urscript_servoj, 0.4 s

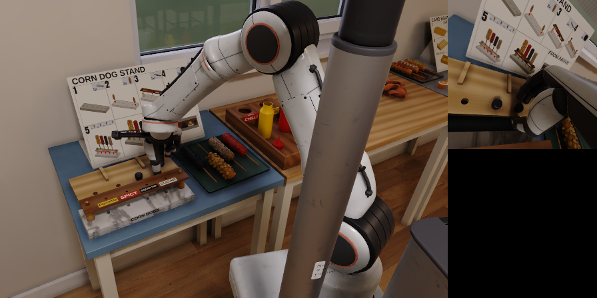R joints -36 27 109 -70 31 86, 607 313 43, 1 0 -100, 100 -7 1, 42, tips 21 35 176, 34 98 178, 9 98 178, -14 57 94, -30 55 85. Torso joints 468. Base. Camera -327 346 749, 80 -21 -56, -23 -97 4
servoj([-0.6334, 0.4752, 1.9081, -1.2217, 0.5354, 1.4986])
rq_move(177)
set_thumb([0.021, 0.035, 0.176])
set_index([0.034, 0.098, 0.178])
set_middle([0.009, 0.098, 0.178])
set_ring([-0.014, 0.057, 0.094])
set_little([-0.030, 0.055, 0.085])
set_torso([0.468])
set_base([0.000, 0.000, 0.0000])

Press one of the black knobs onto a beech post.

servoj([-0.6335, 0.4747, 1.9084, -1.2221, 0.5358, 1.4994])
rq_move(220)
set_thumb([0.021, 0.048, 0.176])
set_index([0.034, 0.088, 0.178])
set_middle([0.009, 0.085, 0.178])
